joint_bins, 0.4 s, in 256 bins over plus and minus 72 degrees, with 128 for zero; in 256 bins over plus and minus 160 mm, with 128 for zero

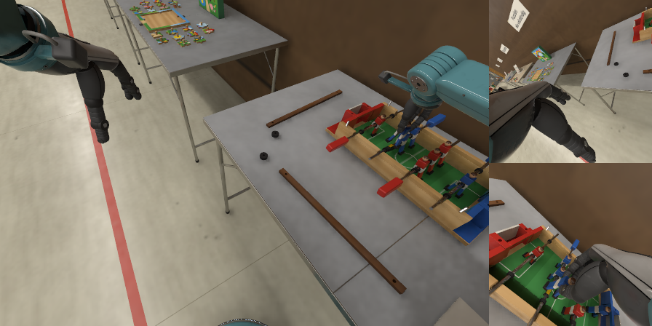R joints 89 40 -84 63 47 -80 83, 664 -404 145, 0 0 -100, 58 -82 0, 13, tips 15 31 124, 21 59 125, 4 58 126. L joints 86 59 -49 131 71 -103 61, 448 244 319, -3 0 -100, -100 0 3, 96, tips 15 12 123, 21 -106 124, 4 -106 125. Torso joints 266. Base. Camera 161 6 555, 63 5 -77, 8 -100 0

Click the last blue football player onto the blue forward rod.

127 126 127 125 128 130 124 0 128 128 128 128 128 128 128 128 128 128 128 128 128 128 128 128 255 128 128 128 128 128 128 128 128 128 128 128 128 128
